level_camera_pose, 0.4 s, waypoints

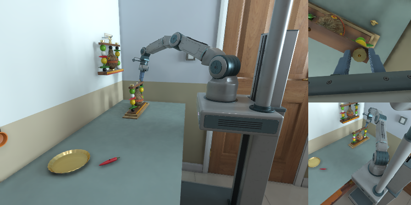R -108 197 1360, -18 98 -6, -32 0 95, 36. Base. Camera 434, 0 28 96, 100 -1 0
R473549590482598494468500595036 B500500500

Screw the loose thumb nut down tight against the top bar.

R473549590500600500437500578036
